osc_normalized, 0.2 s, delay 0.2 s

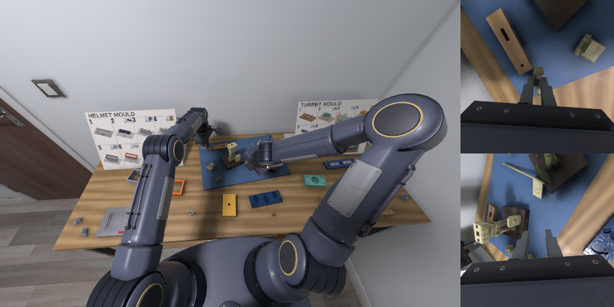R 465 -171 123, 45 8 -89, -76 -50 -43, 28. L 666 23 57, 2 -6 -100, -88 48 -5, 12. Base. Camera 50 -13 743, 62 -10 -78, -15 -99 0

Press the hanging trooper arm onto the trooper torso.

[0.136, 0.170, 0.183, 0.352, 0.003, -0.063, 0.51, -0.107, -0.034, 0.185, -0.306, -0.109, 0.046, 1.00, 0.000, 0.000, 0.000]
